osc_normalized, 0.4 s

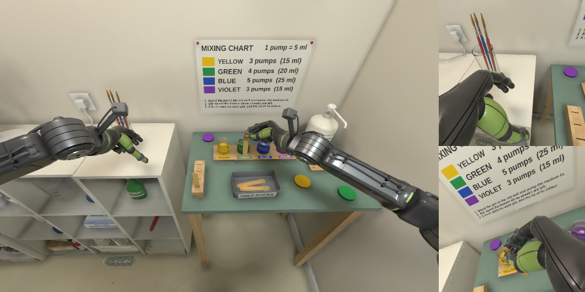R 582 -99 186, 31 81 -50, 93 -36 -1, 0, tips 15 41 124, 23 53 125, 6 53 125, -10 42 56, -22 42 51. L 500 246 194, 23 -40 -89, -86 -51 0, 80, tips 15 1 124, 24 -94 125, 6 -94 125, -10 -40 66, -21 -39 60. Base. Head 0 43. Camera 106 1 577, 73 0 -68, 0 -100 0

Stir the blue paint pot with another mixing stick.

[0.411, -0.423, 0.031, 0.002, 0.005, -0.273, 1.00, 0.000, 0.000, 0.000, 0.000, 0.000, 0.000, 0.000, 0.000, 0.000, -0.006, 0.011, -0.005, 0.000, 0.000, 0.000, 0.001, -0.002, 0.000, 0.000, 0.000, 0.000, -0.66, 0.000, 0.000, 0.000, 0.000, 0.000, 0.000, 0.000, 0.000, 0.000, 0.000, 0.000, 0.000, 0.000, 0.000, 0.000, 0.000, 0.000, 0.000, 0.000, 0.000]
